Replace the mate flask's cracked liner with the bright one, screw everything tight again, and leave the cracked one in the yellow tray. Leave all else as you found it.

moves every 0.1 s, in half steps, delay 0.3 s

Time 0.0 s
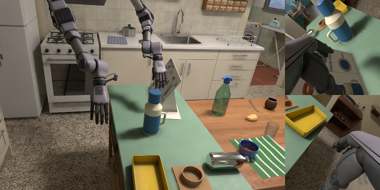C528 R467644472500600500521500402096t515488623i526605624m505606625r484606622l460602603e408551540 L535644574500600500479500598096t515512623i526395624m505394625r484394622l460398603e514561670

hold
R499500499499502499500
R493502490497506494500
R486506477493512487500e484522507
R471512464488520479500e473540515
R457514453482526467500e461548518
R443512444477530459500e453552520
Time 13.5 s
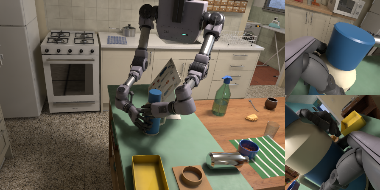C528 R528669507597518486486500401096t515488623i526606624m505606625r484606622l460602603e508627607 L529652506484561577598500521096t515512623i526394624m505394625r484394622l460398603e590609546

Rt500504501m500495500
Rt500505501i500502500m500495500r500495500 Lm500505500r500505500
Rt500506500m500495500r500495500l501496502 Lm500505500r500505500l501504502
Rm500495500r500495500l501496502 Lm500505500r500505500l501504502
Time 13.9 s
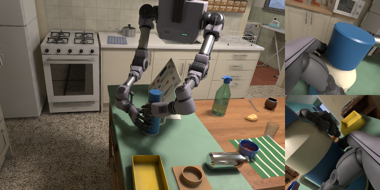C528 R528669507597518486486500401095t515492624i526602625m505602625r484602622l461599605e508627607 L529652506484561577598500521096t515509624i526394624m505398625r484398622l461401605e590609546

Rt500499500m500495500r500495500l501496502 Lt500490502i500505502m500502500r500502500l500502501
Rt500509502i499491502m500497500r500499500 Lt500473503i499513504m500506501
Rt501527502i499483503m500494500r500497501 Lt501458500i499521505m500511501
Rt502544498i498476503m500490500r500495501 Lt502456498i498522504m500513500
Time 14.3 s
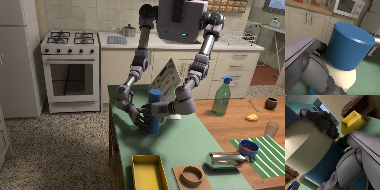C528 R528669507597518486486500401092t515494624i526605624m505598625r485598622l462595607e508627607 L529652506484561577598500521095t515507624i526394624m505400625r485403622l462405607e590609546

Rt502544497m500488500r500493501 Li498523505m500514500
Rt502543496i499479502m500486500l500499500 Li499522504m500515500r500501500
R500500500501500499500i499479502 Li499522504r500507501
Ri499479502
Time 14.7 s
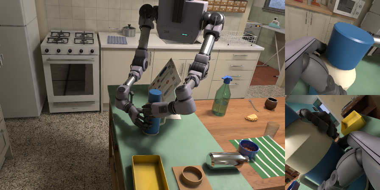C528 R528669507597518486486500401085t515498625i525599626m505598625r485598622l462594607e508627607 L529652506484561577598500521089t514502625i526397625m505400625r485402622l462404606e590609546

Ri499479502
L499502501
hold
hold
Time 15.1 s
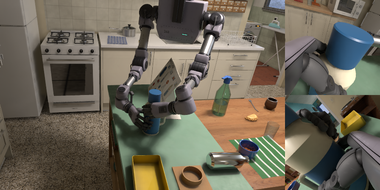C528 R528669507598517486486500401085t515498625i525599626m505598625r485598622l462593607e508627607 L529652506483561577598500521089t514502625i526397625m505400625r485404622l462404606e590609546

L501502501500482500500
L504502501500466500500
L507504504501458499500
L507502504501456499500t505459498i499520504
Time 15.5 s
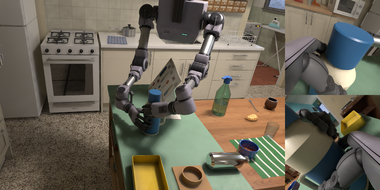C528 R528669507598517486486500401085t514498624i525599626m505598625r485598622l462593607e508627607 L529652505480562576597500524089t514502625i526397625m505400626r485404622l462404606e591611547

Rt504542497i499479502r500493501l500499501 L507502504500454500500
L507502504500454500500
L506502503501456501500
L506502503501458501500
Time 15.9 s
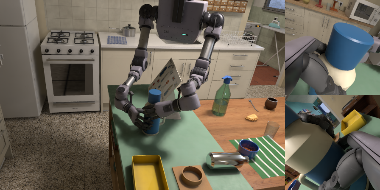C528 R528669507598517488487501401085t514499624i525599626m505598625r485598622l462594607e508626606 L529652506460562568586500551089t514502625i526396625m505400626r485404622l462404606e597623561

Rt505542497i499479502r500493501l500498501 L504502504501472499500
L501502501501488499500
hold
R500500500500500500500i499480502r500494501l499498501
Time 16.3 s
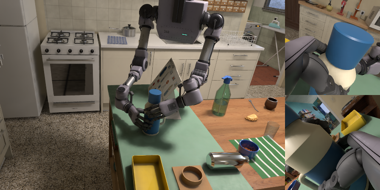C528 R528669507598517487487500401085t515498625i525599626m505598625r485598622l462593607e508627606 L530652506444562555570501571089t515502625i526396625m505400626r485404622l462404606e601629573

hold
Rt502532499i499485502m500489500r500495500l500498501 Lt502469500i499516504m500511500r500503500
Rt500511501i500495501m500496500r500498500l500499500 Lt501490501i500505501m500504500r500501500
Rt500499500i500500501m500501500r500501500l500501500 L499502501500500500500t500501500i500501500m500499500r500499500
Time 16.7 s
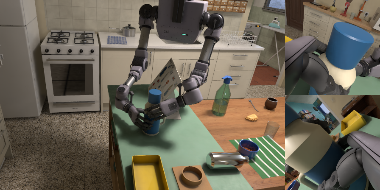C528 R528669507598518487487500401085t516498625i525599625m505598625r485598622l462592608e508627606 L530652506443561554569501572089t516502625i526396625m505400626r485404622l462404606e601630573

Ri500501500 Li500501500l500499500
Rm500501500r500501500l500502499 L501498501501500499500t500499501i500501500m500498500r500498500l500499499
Rt501501501i500499500m500502500r500502500l499503499 L506472497i500499500m500498500l500498499
R496500501t501499501i500502500m500503500r500503500 L510444493t501499501m500496500r500497500l499496498
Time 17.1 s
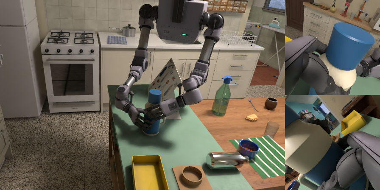C528 R528669507598518487486500401091t515495624i526601626m505599625r485599622l462592608e508627606 L529652506443562554569501572095t515507624i526395624m505400626r485403622l462404606e600630574

R472492502t500494499i500504499m500506500r499506500l499506497 L512432486t501500500m500496500r500496500l499494497
R446482505t500492498i500504499m500506500l498508496 L513444485499502499500t500501500i500502501m500501500r500498500l499497499
R431478509t500494498m500504500r500504500 L519466476494512491500i500502501m500500499
R431478506501502501500t500498499i500503499 L526484464488524484500t500491502i500506502m500503500
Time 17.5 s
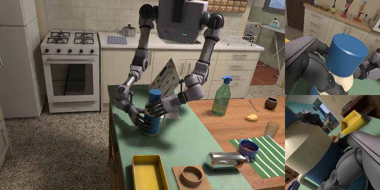C528 R526668507598517487487500401096t516492624i526604625m505603625r484602622l462595607e507627607 L531643505443562554569500572096t516506625i526395625m505396626r484400622l461403606e601629572

R429482493501508507500 L535492447476534478500t499500500i500501500m500501500
R428486475503516514500 L536488437469542477500t500501500i500501500
R433494448507524524500 L528478437466544480500t500491501i500503500m500504500
R443500430508530528500 L515466438464544482500t501477503i500508502m500507501
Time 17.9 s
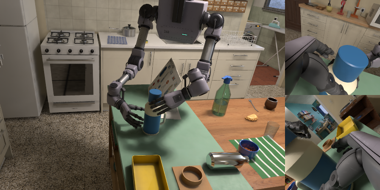C528 R512664508597520485484501401096t516488623i526606624m505606625r484606622l461601604e499626608 L537638498457572555579499562088t515503626i525401626m505398625r484400622l461402605e601624560

R468500447505522520500 L495456446459544487500t500504499i501493498m500501500l500499499
R489504480 L474450459459546489500t500510498i501492498m500499500l500501500
R499504499 L450446476462548489500t500515497i501493498m500497499
L432444490465548489500i500499499
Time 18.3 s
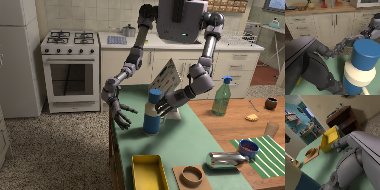C528 R500664496589535470468501405096t516488623i526606624m505606625r484606622l461601604e498624604 L542633485483588544594501534072t515491627i525407628m505403626r484400622l461402605e595611545

L421444510469550485500
L416446528475552483500l500499500
L416446545481552477500
L426450552486548474500
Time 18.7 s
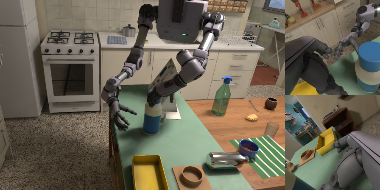C528 R500664496588536469467501406096t516488623i526606624m505606625r484606622l461601604e498624604 L530622481503597523600497500091t515506625i525400626m505400625r484400622l461403605e579595540

L455468537493532481500
L483488517
hold
hold
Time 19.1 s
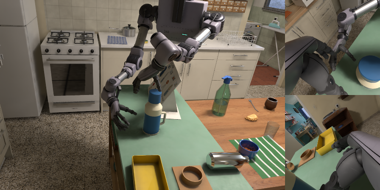C528 R500664496588536469467501406096t516488623i526606624m505606625r484606622l461601604e499624604 L516612490523597509593481469091t515506624i525400625m505400625r484400622l461401605e563580543

hold
hold
L499500499
hold
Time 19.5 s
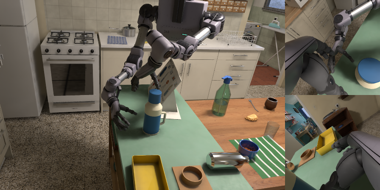C528 R500664496588536470467501406096t516488623i526606624m505606625r484606622l461601604e499624604 L516613490523597509593481468091t515506624i525400625m505400625r484400622l461402605e563580543

hold
hold
L500502500
hold
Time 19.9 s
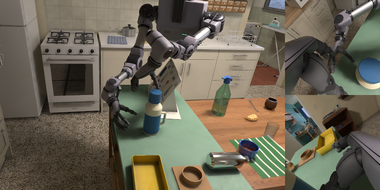C528 R500665496588536470467501406096t516488623i526606624m505606625r484606622l461601604e499624604 L516612490523597509593481469091t515506624i525400625m505400625r484400622l461402605e563580543

hold
B495499498
B483498493
B466496486
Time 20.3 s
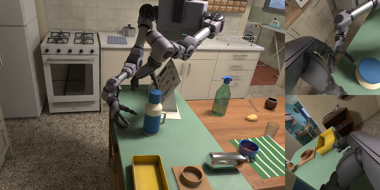C528 R500665496588536470467501406096t516488623i526606624m505606625r484606622l461601604e499624604 L516613490523597509593481469091t515506624i525400625m505400625r484400622l461402605e563580543

B453495480
B447494477
B451495479
B460496483
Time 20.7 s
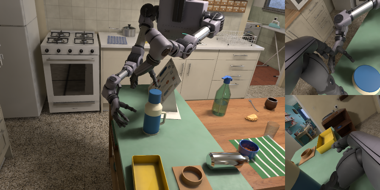C528 R499664510587536467464501407096t516488623i526606624m505606625r484606622l461601604e501624618 L514613503523597508592481465091t515506624i525400625m505400625r484400622l461402605e563579554

B476498490
hold
hold
hold
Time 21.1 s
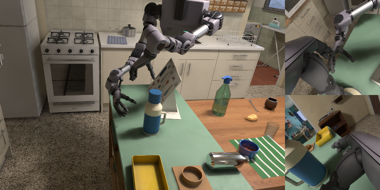C528 R498665531585536462459501409096t516488623i526606624m505606625r484606622l461601604e505624638 L513613523524597507590481461091t515506624i525400625m505400625r484400622l461402605e564580571

hold
hold
hold
hold
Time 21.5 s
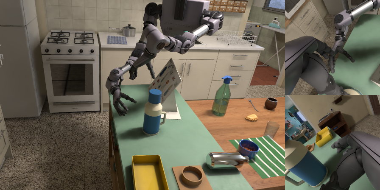C528 R498664529585536462459501409096t516488623i526606624m505606625r484606622l461601604e505624637 L513613522524597507590481461091t515506624i525400625m505400625r484400622l461402605e564580571

hold
hold
hold
hold
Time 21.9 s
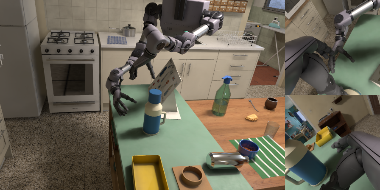C528 R498665530585536462459501409096t516488623i526606624m505606625r484606622l461601604e505624637 L513613522524597507590481461091t515506624i525400625m505400625r484400622l461402605e564580571

hold
hold
R532500472501504504500 L529510475486522494500
R565500443501508507500 L559520449472542488500
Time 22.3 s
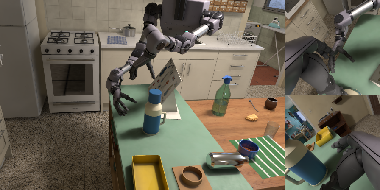C528 R498665530585536462459501409096t516488623i526606624m505606625r484606622l461601604e505624637 L513613522524597507590481461091t515506624i525400625m505400625r484400622l461402605e564580571

R585498427503508509500 L575524433466552485500
R576500432503508509500 L569522439468550487500
R546500458 L542514463479532490500
L517504486490514496500
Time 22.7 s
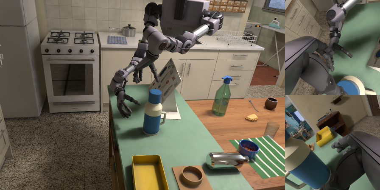C528 R508665520582540459456500410096t515488623i526606624m505606625r484606622l461601604e514622631 L523616513529595486577468445091t515506624i525400625m505400625r484400622l461402605e566579569

R500500500
hold
hold
hold
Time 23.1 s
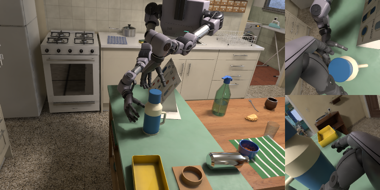C528 R514665515580542458454500411096t515488623i526606624m505606625r484606622l461601604e518620627 L528617507529591472567459437091t515506624i525400625m505400625r484400622l461402605e567581569

hold
hold
hold
hold
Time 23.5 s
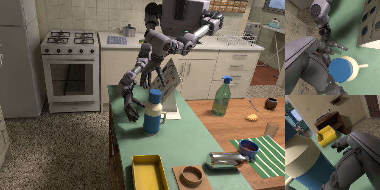C528 R514665515580542458454500411096t515488623i526606624m505606625r484606622l461601604e518620627 L528617507530591472567459438091t515506624i525400625m505400625r484400622l461402605e567581569

hold
hold
hold
hold
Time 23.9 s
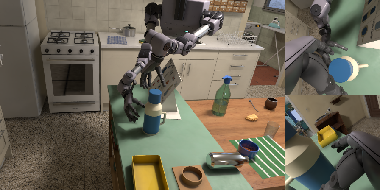C528 R514665515580542458454500411096t515488623i526606624m505606625r484606622l461601604e518620627 L528617507530591472567459438091t515506624i525400625m505400625r484400622l461402605e567581569

hold
hold
R524510488 L500520500500490500500
R549518475 L501538499500482500500
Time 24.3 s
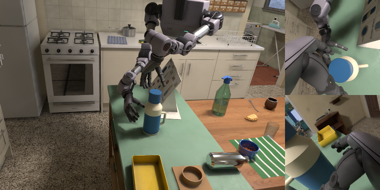C528 R514665515580542458454500411096t515488623i526606624m505606625r484606622l461601604e518620627 L528617507530591472567459438091t515506624i525400625m505400625r484400622l461402605e567581569

R560520470 L504552499500484500500
R550516474501502501500 L501554499t500499500i500502500m500502500r500501500l500499500
R536514479 L499550501t500495500i500505500m500505500r500504500l500502501
R530512485t500508502i500498501m500498500r500498500l500498501 L499540501t500490501i500505501m500503500r500505500l501505502
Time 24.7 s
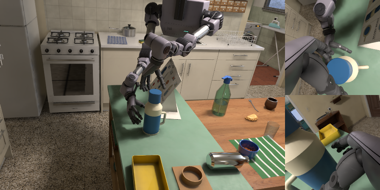C528 R522667511581542458454500411096t515488623i526606624m505606625r484606622l461601604e520617623 L529624507532591475572459444091t515506624i525400625m505400625r484400622l461402605e568584570

R516506490t500511502i500495501m500495500r500495500l501496502 L500522500t499500500i500501500r500500499l500501500
Ri500497501m500495500l501496502 Lt500501500i500501500m500501500r500501500l500501501
Rt499504500i500502499m500495500r500496500l501496502 Lt500488501i500507501m500505501r500501500
Rt499500500m500495500r500496500l501495502 Lt501473500i499513501m500508500
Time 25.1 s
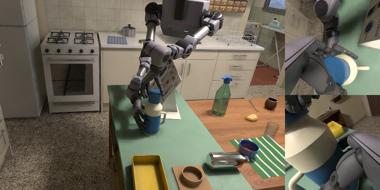C528 R528670508580542457453500412095t516494624i526604625m505604625r484604622l461598605e522614619 L529632507532591475572459444081t515500625i525404626m505403625r485404622l462407608e568586571

Ri500501500m500495500r500496500 Lt500504499i500499499m500499500
R500500500m500495500r500496500l501496501 Lt500508499m500497500
Rt501518502i499488503m500497500r500496500l500502499 Lt500511498i500496499m500497500
Rt502535500i498480504m500494500 Li500501500m500502500r500501500l500498499
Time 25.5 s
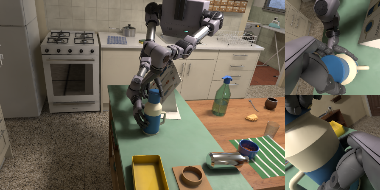C528 R528670508580542457453500412093t515494624i526606624m505599625r485598622l463592608e522614619 L529632507532591475572459444070t515493626i525408626m505407625r485404622l462405607e568586571

Rt502547496i498475503m500490500r500495500 Lt500502500i499506500m500506500r500505500l500501501
Ri499480503m500489500r500494501 Lm500505500r501508500l501504502
Ri499481502m500488500r500493501 Lt500499500i499506500m500505500r500505500l501507503
Ri499481502 Li500505500m500505500r500505500l501504502
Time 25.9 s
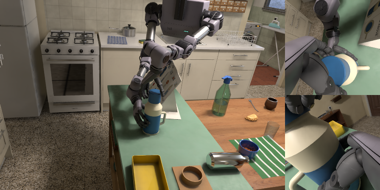C528 R528670508580542458453500412086t515498624i525600626m505598625r485597622l462593607e522614619 L529632508532591475572459444081t515504624i525408625m505407625r485406622l462404606e568586571

Ri499480502m500487500 Lt500495501i500503501m500501500r500505500l501505501
Lt501482501i499509500m500503499l501506500
Lt501468500i499516499m500507499
Lt502460496i498522498m500511499l500501499
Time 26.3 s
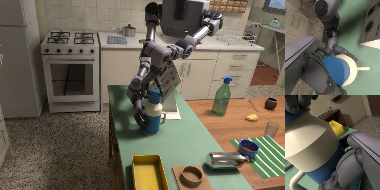C528 R528670508580542458453501412085t515498625i525599625m505598625r485597622l462593607e522614619 L529632508532591475572459444075t515502624i524413625m505412626r486414622l463412610e568586571

Lt502464496m500511499
Lt502464494i498525497m500514498r500503500l500502500
Ri499482502 Li498526497m500515498
L500502500500502497500t502466495
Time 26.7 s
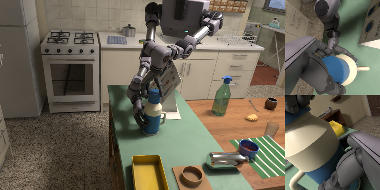C528 R528670508580542457453500412085t515498625i525599625m505598625r485597622l462593607e522614619 L529632507531592475573460444067t515493625i524412626m505411625r486416622l464416609e569586571

hold
L501502499497500497500
Ri499482503
Lt503467496
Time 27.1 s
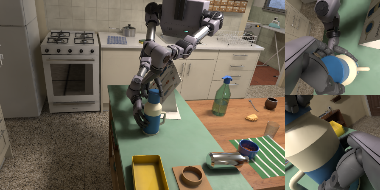C528 R528670508580542457453500412085t515498625i525599625m505598625r485597622l462593607e522614619 L528632507531592476572461443066t514492625i524413626m505411625r486419622l465419609e569586570

hold
Ri499481502
Ri499481502 L500502500499492499500
Ri499481502 L497502497500452497500
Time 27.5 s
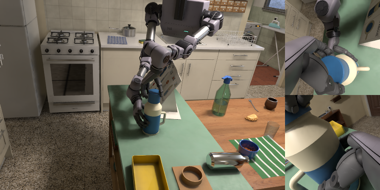C528 R528670508580542457453500412086t515499625i525600625m505598625r485597622l462593607e522614619 L529632507531592476573460444066t514493625i524413626m505411625r486419622l465419609e569586570

Ri499482503 L497502494499410496500t504466495
Ri500482503r500492501 L496500493499386496500
Ri500481503r500492501 L499502493497380497500
Ri499481503r500492501 L500502492497378497500
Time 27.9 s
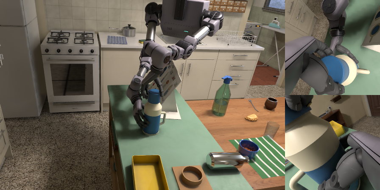C528 R528670508580542458453501412085t515499625i525600625m505598625r485597622l462593607e522614619 L528632507537592487586460469066t514493625i524413626m505411625r486419622l465419609e569587571

Ri500481503r500492501 L503502492499378496500
Ri500481503r500492501 L504500493500378497500
Ri500480503r500492501 L506500494501380496500
Ri500481503 L507502496501378496500
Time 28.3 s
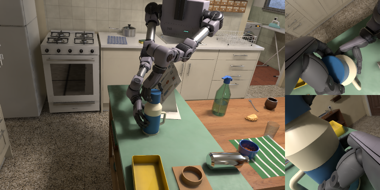C528 R528670508580542458453501412086t515499625i525600625m505599625r485597622l462593607e522613619 L528632507534592520580460545066t514493625i524413626m505411625r486419622l465419609e570593574

Ri500481503r500492501 L506500497501382496500
Ri500481503r500493501 L507502499503380497500
Ri500481503r500493501 L507502502504380499500
Ri500481503 L508500503504378499500t505467496
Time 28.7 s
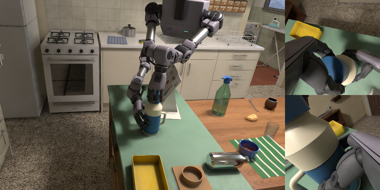C528 R528670508580543458453501412086t515499625i525600625m505598625r485597622l462593607e522614619 L528632506507592539518461590066t514492625i524413626m505411625r486419622l465419609e569596578

Ri500481503r500493501 L507500504504382499500
Ri500481503r500493501 L506500506506380500500
Ri500481503r500493501 L504500507504380501500
Ri500481503r500493501 L504500507503378503500t503466495
